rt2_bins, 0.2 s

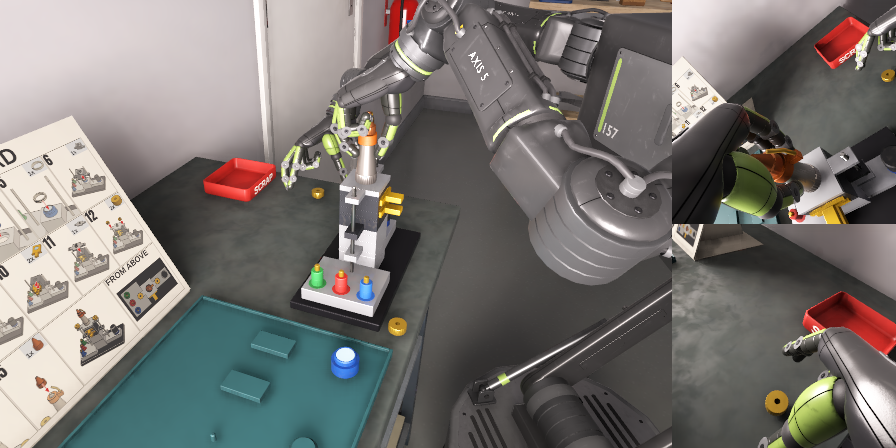R 527 -304 36, -1 47 -88, 100 0 -1, 96, tips 15 -12 123, 24 104 125, 7 106 125, -10 40 66, -22 39 60. L 485 -44 220, 0 0 -100, -87 50 0, 18, tips 15 -29 125, 24 -62 126, 6 -62 126, -10 -40 66, -21 -39 59. Base. Camera 632 605 507, -13 -84 -53, -99 15 1

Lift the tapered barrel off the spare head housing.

0 128 128 128 128 128 128 0 128 128 128 128 128 128 128 128 128 128 128 128 128 128 128 128 128 128 128 128 128 249 129 125 127 128 130 128 128 129 128 128 128 126 128 128 126 128 128 128
